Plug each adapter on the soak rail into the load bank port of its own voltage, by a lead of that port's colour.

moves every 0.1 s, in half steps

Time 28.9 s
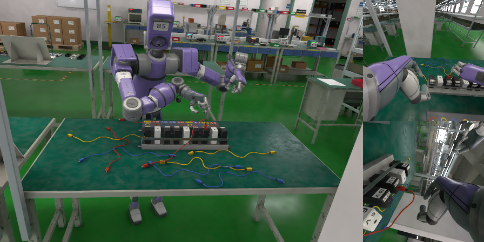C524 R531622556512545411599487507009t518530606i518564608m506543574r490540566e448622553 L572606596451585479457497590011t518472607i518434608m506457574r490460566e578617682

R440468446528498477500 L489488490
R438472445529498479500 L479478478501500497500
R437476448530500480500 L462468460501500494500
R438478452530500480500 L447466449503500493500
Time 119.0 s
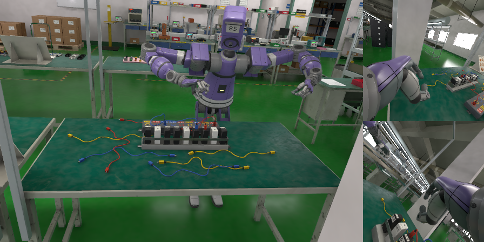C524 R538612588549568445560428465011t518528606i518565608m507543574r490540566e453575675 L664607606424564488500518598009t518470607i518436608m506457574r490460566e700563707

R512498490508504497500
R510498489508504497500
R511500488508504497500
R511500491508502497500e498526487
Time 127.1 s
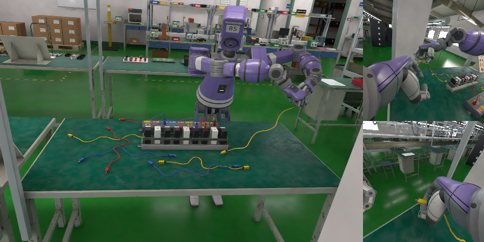C524 R657609571534588533569500428002t518534606i518558608m507545563r490543556e556575603 L664607606424564488500518598009t518470607i518436608m506457574r490460566e700563707

R520474520502488499500
R512484514502494499500
hold
hold
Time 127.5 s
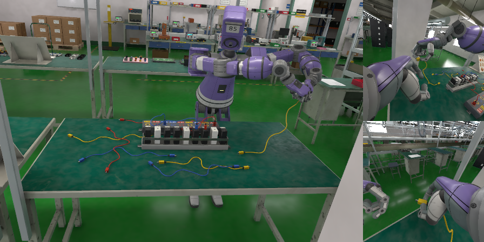C524 R660604574533587536573500432002t518534606i518558608m507545563r490543556e559574605 L664607606424564488500518598009t518470607i518436608m506457574r490460566e700563707

hold
hold
R500500500
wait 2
R486490500496498498500
R470480498493498493500
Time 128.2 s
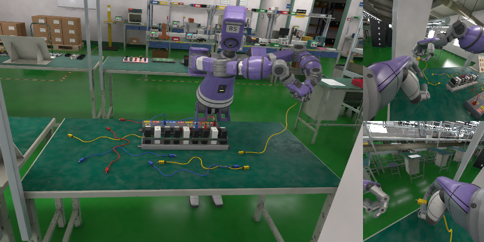C524 R659604574534588535574499432002t518534606i518558608m507545563r490543556e557574604 L664607606424564488500518598009t518470607i518436608m506457574r490460566e700563707

R447478496487500487500
R430480496482500483500
R416484496478500481500t501506497i502492495e378500485
R410488497476498478500t501508496i502490494e376508493
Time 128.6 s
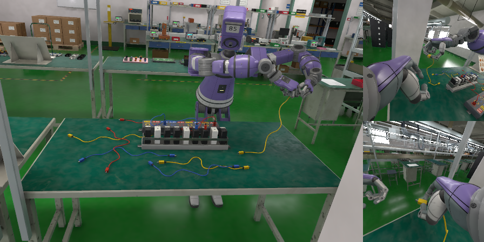C524 R645599573544587523572481434002t518534606i518558608m507545563r490543556e535574600 L664607606424564488500518598009t518470607i518436608m506457574r490460566e700563707

R406490499474498479500t502510494i503488492e378514504
R406496499472498483500t502512493i503487491
R407496497470498484500t501514492i503485490
R407496497468498485500t501516491i504484489
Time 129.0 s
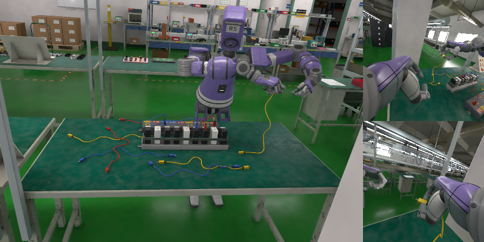C524 R625597571557582504568456441002t519534606i518557607m507545563r490543556e509578602 L664607606424564488500518598009t518470607i518436608m506457574r490460566e700564707

R409498496468498488500
R410502494469498489500t501518490i504482488e410520542
R410502494467498490500e410514549
R411502496467498493500e421508552
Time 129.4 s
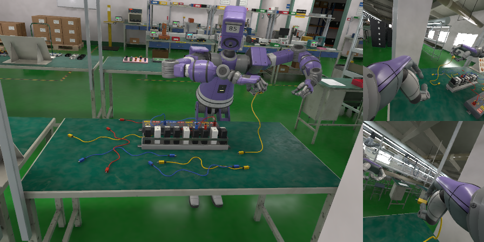C524 R605597569564575485564437456002t519534606i518557608m507545563r490543556e488583611 L664607606424564488500518598009t518470607i518436608m506457574r490460566e700564707

R413506495466498496500e426496556
R419506493466496499500e440462554
R432506495471496500500t501517491i504483489e459426546
R442504492476498499500t501518490e474428536 Le500500500
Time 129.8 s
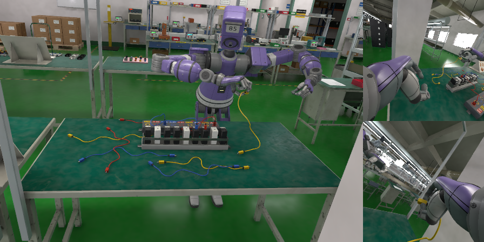C524 R587598567566568468563426475002t519534606i518557608m507545563r490543556e475576623 L664606606424564488500518598009t518470607i518436608m506457574r490460566e700563707

R446504495477498501500t500514493i503486491m500501499e480454532
R439508495474496505500t500509495i502490494m500501498r500501499e479472533
R428510492468494506500t500508496m500501499
R423512493467492508500
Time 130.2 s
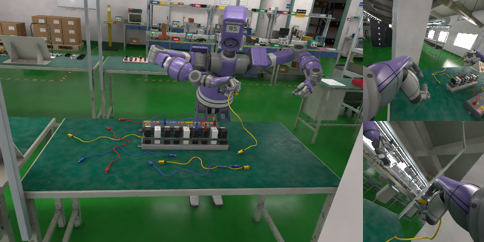C524 R573599566566561456565424493002t518534606i518557608m507546561r490544555e469570631 L664607606424564488500518598009t518470607i518436608m506457574r490460566e700564707

R428512492466492510500t500510495i502489493m500500501r500499501e474514534
R430514491466490513500t501512494i503487492e475526531
R433514489467488512500e480522525
R434516491468486514500t500508496i502491494e484522520
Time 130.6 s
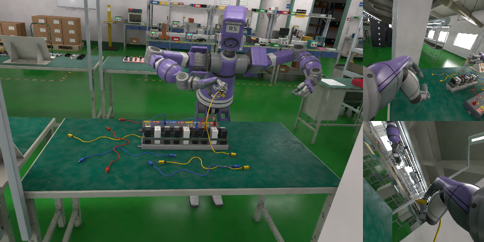C524 R557601563565553446570431517002t518534606i518557608m507546562r490543556e464574638 L664606606424564488500518598009t518470607i518436608m506457574r490460566e700563707

R438518490469486515500e488520515
R440520489470484517500t500509496i502490494e493516507
R443518490470484517500e498508501
R446520490472482516500e502500496
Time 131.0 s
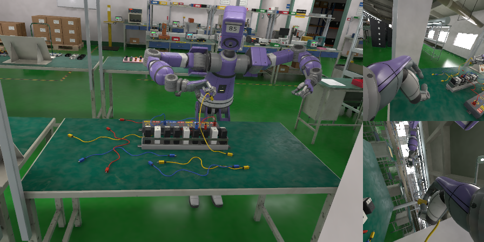C524 R544605561566548442574446540002t518534606i518557608m507546562r490543556e462577640 L664607606424564488500518598009t518470607i518436608m506457574r490460566e700563707

R448522491472480516500t501511494i503488493
R452524489473478518500t501513493i503486491
R455524489476478518500t501515492i503485490
R457526490476478518500t501517490i504483488
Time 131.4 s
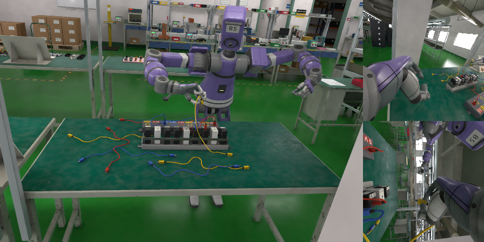C524 R533610559570545444571466561002t518534606i519557608m507546562r490543556e464577637 L664607606424564488500518598009t518470607i518436608m506457574r490460566e700563707

R460530490476478518500t502519489i504482487
R462536489478476517500
R463540488480474518500
R466548489480474518500
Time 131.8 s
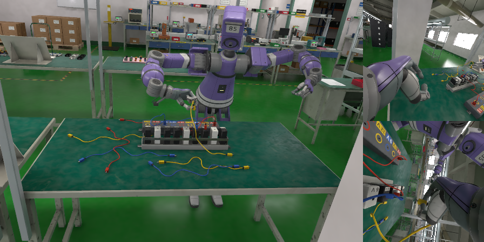C524 R524618557574545450561486578002t518534606i518557608m507546562r490543556e469578630 L664607606424564488500518598009t518470607i518436608m506457574r490460566e700563707

R472556490482478517500
R478560493487482513500t501517490i504483488
R488556496492488510500t501519489i504482487e523514473
R493546497496494505500t501516491i503484489
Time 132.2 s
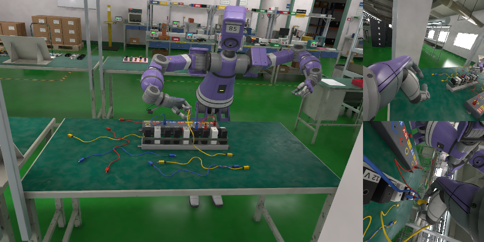C524 R519630556576547456550500586002t518534606i518557608m507546562r490543556e474582623 L664607606424564488500518598009t518470607i518436608m506457574r490460566e700563707

R497530499t501511494i503488492m500500499r500501499
R498514501499500503500t501509496i502490495
R500504500i502490495
R500500500500500500500m500500501
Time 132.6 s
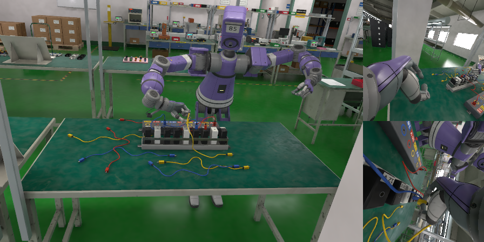C524 R519634556576548456549502587002t518534606i520556609m507546562r490544555e475583622 L664607606424564488500518598009t518470607i518436608m506457574r490460566e700563707

hold
hold
hold
hold
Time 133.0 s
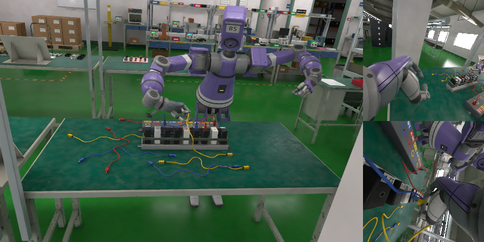C524 R519634556576547456549501587002t518534607i519557609m507546563r490544555e475583622 L664607606424564488500518598009t518470607i518436608m506457574r490460566e700564707

hold
hold
hold
R498512501503500498500
R498524504504500495500
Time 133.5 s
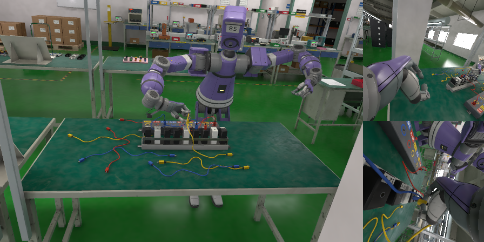C524 R519635556577547457549500587002t518534607i519557609m507546563r490544555e476584621 L664607606424564488500518598009t518470607i518436608m506457574r490460566e700564707

R499522503
R498514501
R498510501
R500508500
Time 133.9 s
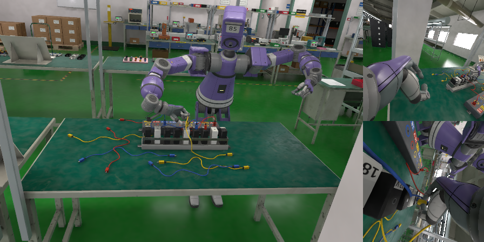C524 R518639557577546457549499587002t518534607i519557609m507546563r490544555e476586621 L664607606424564488500518598009t518470607i518436608m506457574r490460566e700564707

R500506500
R500504500
R500504500
R500506500
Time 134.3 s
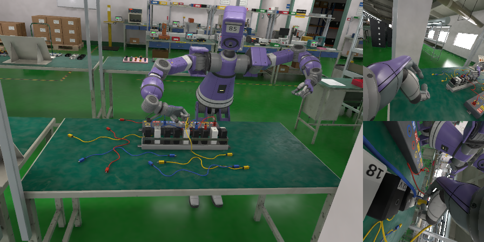C524 R518640557577546457549499587002t518534607i519557609m507546563r490544555e477587621 L664607606424564488500518598009t518470607i518436608m506457574r490460566e700564707

R500506500
R500506500
R500506500t501511495i502489494r500499501
R500506500t501513493i502487492m500499500
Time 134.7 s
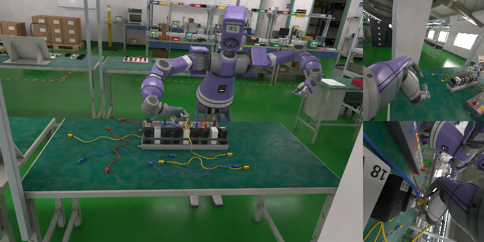C524 R519641557577546457549499587002t518534607i519557609m507546563r490544555e477588620 L664607606424564488500518598009t518470607i518436608m506457574r490460566e700564707

Rt501515492i502485491
Rt502516491i502484489
Rt502518490i501482488
R499502498t503520488i503480486
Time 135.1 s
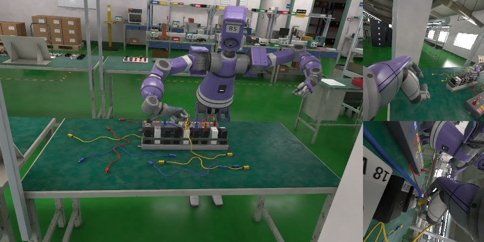C524 R518641557577546457549499587002t517534606i519557609m507545563r490543556e477588620 L664607606424564488500518598009t518470607i518436608m506457574r490460566e700564707

hold
hold
hold
hold
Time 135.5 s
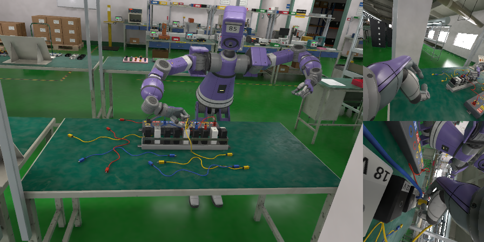C524 R518641557577546457549499587001t517535607i519557609m507545563r490543556e477588620 L664607606424564488500518598009t518470607i518436608m506457574r490460566e700564707

R499504498
hold
R499506498
R499508498
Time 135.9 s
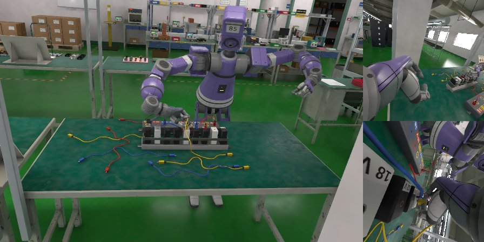C524 R518641557577546457549499587001t517535607i519557609m507545563r490543556e477588620 L664607606424564488500518598009t518470607i518436608m506457574r490460566e700564707

R500510500
R500512500
R497512499
R497512499
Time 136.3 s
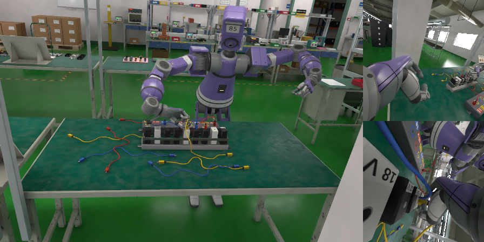C524 R518642557577546457549499587001t517535607i519557609m507545563r490543556e478589620 L664607606424564488500518598009t518470607i518436608m506457574r490460566e700564707

R498512501
R498514501
hold
R497516499
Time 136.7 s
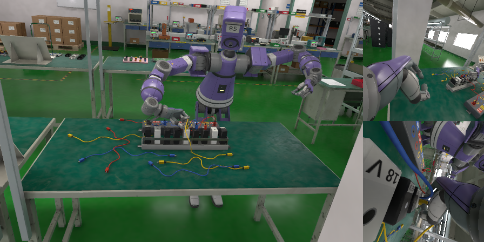C524 R518643557577546457549499587001t516535606i518557609m507545563r490543556e478589620 L664607606424564488500518598009t518470607i518436608m506457574r490460566e700564707

hold
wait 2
R499508498t504516491i504483489
R499502498500500500500t504512494i503487492
R499496498t503509496i502489494
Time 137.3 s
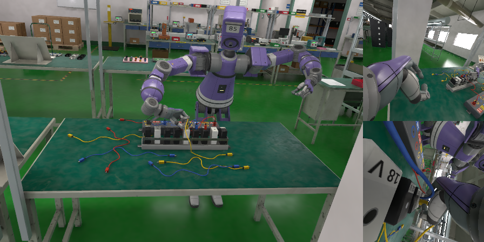C524 R518643557577546457549499587001t515535606i518557609m507545563r490543556e478589620 L664607606424564488500518598009t518470607i518436608m506457574r490460566e700564707

R501492497t503507497i502491495
Rt502506497i502492495
Rt501505497i501493496
Rt501504498i501494497m500500501r500500501
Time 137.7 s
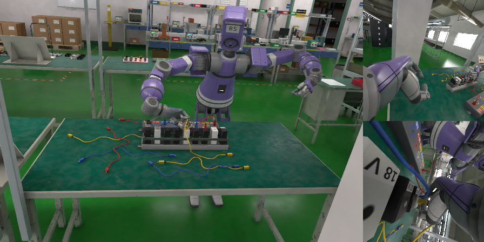C524 R518642556578546457549499587002t518534607i518557609m507545563r490543556e477589620 L664607606424564488500518598009t518470607i518436608m506457574r490460566e700564707

Ri501495497m500500502r500499502
R500498500t500503499m500499503r500499502
Rm500499503r500499503
Ri501496498m500499503
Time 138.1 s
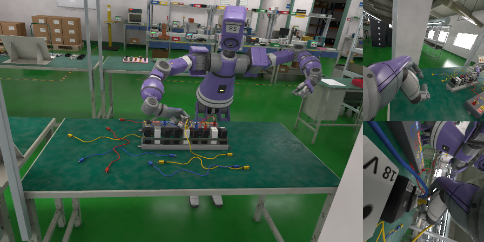C524 R518642556578546457549499587002t518534607i519557609m507544566r490542559e477589620 L664607606424564488500518598009t518470607i518436608m506457574r490460566e700563707

Rr500499502
Rm500500502r500499502
Rt500501499i500499498m500500503r500499502
Rt499498500i499503498m500500505r500499504
Rt499496500i499506499m499500506r500499505
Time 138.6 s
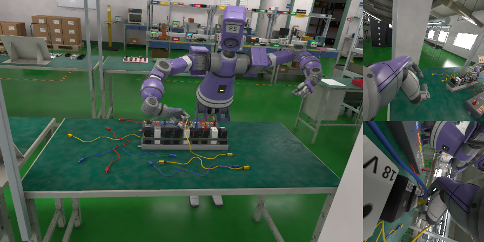C524 R518642556578546457549499587004t518533607i518559608m507543571r490540563e477589620 L664607606424564488500518598009t518470607i518436608m506457574r490460566e700563707

Ri499506499m500499503r500500504
Ri499505500m500500502
R498500501
R493490504i500500501
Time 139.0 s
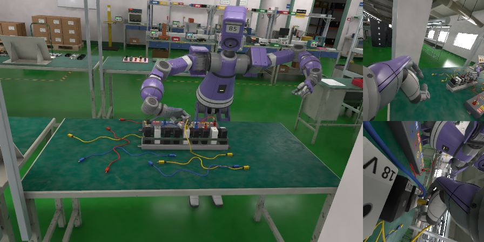C524 R518642556578546457549499587009t517530607i518564607m507543574r490540566e477589620 L664607606424564488500518598009t518470607i518436608m506457574r490460566e700564707

R485478510
R480468513
R477466513
R482474509
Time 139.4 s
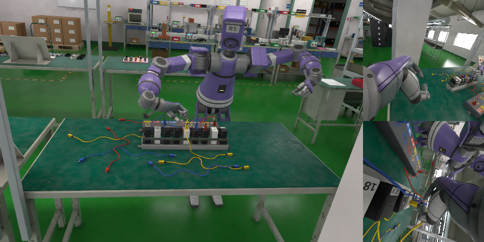C524 R514635559577546456549499587009t517530607i518564608m507543574r490540566e474585624 L664607606424564488500518598009t518470607i518436608m506457574r490460566e700564707

R489484505
R495492503
hold
R500500500
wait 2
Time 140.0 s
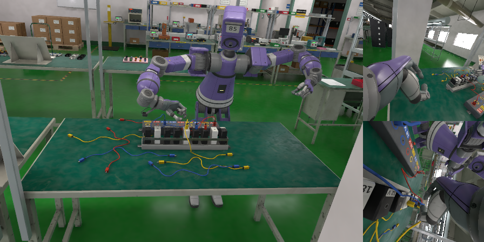C524 R513633560578546457549499587009t517530607i518564608m507543574r490540566e472584625 L664607606424564488500518598009t518470607i518436608m506457574r490460566e700564707

R492484503500502500500t500495501i499505500e494486506
R486466504502506499500t499490500i498511499
R489450502502514496500t498487502i498515502
R497444499503524493500t497485509i498517510e463492546
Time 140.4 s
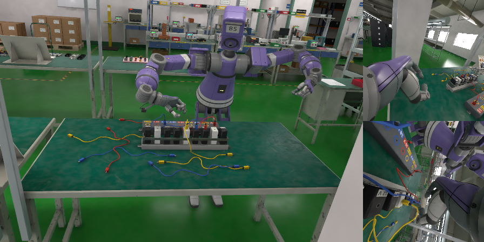C524 R511627560576545453554497584023t516520608i516574608m507543574r490540566e469581629 L664607606424564488500518598009t518470607i518436608m506457574r490460566e700564707

R508448497506530491500t498485515i499514517e463492553
R517458493508534490500t502481514i500516513e467492552
R527466490508536487500t501482508i500513507
R529476490510534486500t501488503
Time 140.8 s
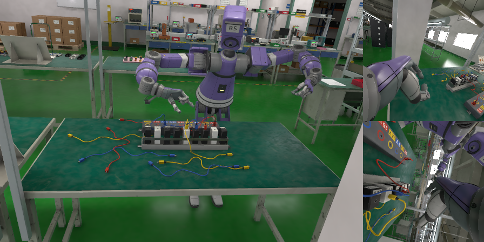C524 R514617558565543438573489568057t516498624i515596625m507543574r490540566e462580640 L664607606424564488500518598009t518470607i518436608m506457574r490460566e700563706

R533478488512534485500t499495500i500505500
R534482487512534485500t499499500
R533486485513532484500
R533490485516530485500
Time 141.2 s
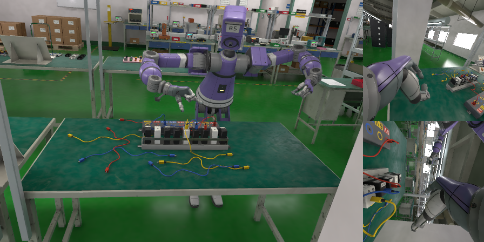C524 R521613554552543427585474546065t515493625i515601625m507543574r490540566e459581646 L664607606424564488500518598009t518470607i518436608m506457574r490460566e700563707

R538494485518530483500
R538494485518530483500
R535496484518528483500
R537498483521526484500
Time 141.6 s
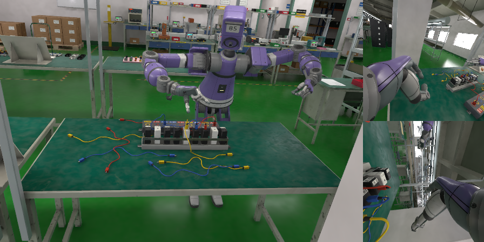C524 R529612551541549423589459521064t515493625i515601625m507543574r490540566e459581646 L664607606424564488500518598009t518470607i518436608m506457574r490460566e700563707

R537502483522526483500
R537504483522526483500
R537504483523524485500
R537506483526522485500
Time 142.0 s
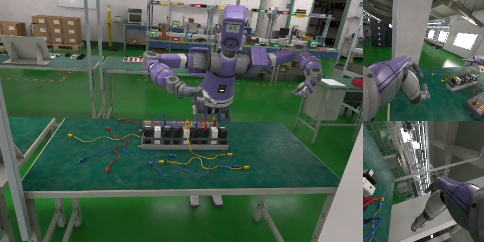C524 R536613547533558425584446495064t515493625i515601625m507543574r490540566e461581643 L664607606424564488500518598009t518470607i518436608m506457574r490460566e700563707

R536508481526522485500
R536510481526522485500
R536514481529522486500
R536514481530520487500
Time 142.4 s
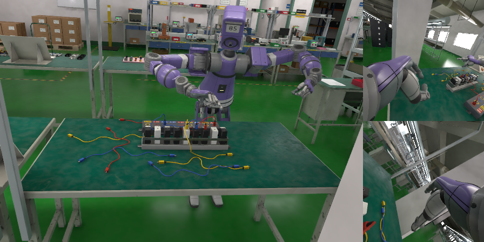C524 R544616543528570434575441470064t515493625i515601625m507543574r490540566e464582636 L664607606424564488500518598009t518470607i518436608m506457574r490460566e700563707

R534516482530518487500e523500466
R534518482531518489500e525500465
R531524482532516491500e530492461
R531524482531516492500e532482462
